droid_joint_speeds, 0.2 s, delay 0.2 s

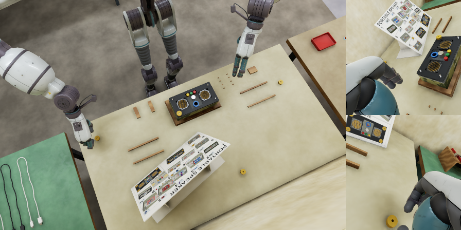R joints 28 91 -61 120 22 -40 84, 452 -519 40, 0 1 -100, 96 -27 -1, 15, tips 24 33 134, 26 83 135, 9 54 93. L joints 14 66 -18 138 56 -66 17, 445 243 192, 1 1 -100, -81 58 0, 119, tips 21 14 152, 29 -129 154, 6 -130 155. Torso joints 568. Base. Camera 861 -262 1185, -29 12 -95, 41 91 -1

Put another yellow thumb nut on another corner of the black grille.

[-0.05, -0.19, -0.02, -0.13, -0.15, -0.03, 0.05, 0.87, 0.000, 0.000, 0.000, 0.000, 0.000, 0.000, 0.000, 0.000, 0.000, -0.01, 0.01, 0.01, 0.00, 0.00, 0.01, 0.00, 0.00, 0.000, 0.000, 0.000, 0.000, 0.000, 0.000, 0.000, 0.000, 0.000, 0.000, 0.000, 0.000, 0.00]
